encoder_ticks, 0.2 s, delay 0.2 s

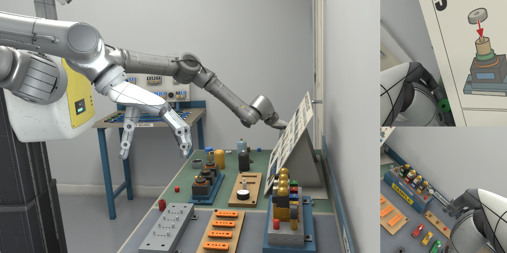R joints 65 125 -74 126 -86 40 -157, 422 -449 306, 0 0 -100, 100 0 0, 104, tips 9 -10 133, 25 112 135, 7 113 135, -11 113 131. L joints 71 47 -114 55 65 -18 81, 829 425 4, 5 -13 -99, -94 -34 0, 12, tips 16 -30 123, 18 -71 124, 7 -47 80, -11 -43 71. Torso joints 810. Base. Camera 570 -1200 535, -9 97 -24, 99 8 -8
2793,3471,1212,3480,1072,2501,267,104,9,-10,133,25,112,135,7,113,135,-11,113,131,2855,2584,754,2674,2792,1844,2969,12,16,-30,123,18,-71,124,7,-47,80,-11,-43,71,810,0,0,2048

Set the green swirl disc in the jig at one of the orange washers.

2793,3471,1212,3481,1073,2501,267,104,9,-10,133,25,112,135,7,113,135,-11,113,131,2860,2593,757,2691,2783,1837,2976,0,16,-37,121,19,-64,121,7,-47,76,-11,-43,68,810,0,0,2048
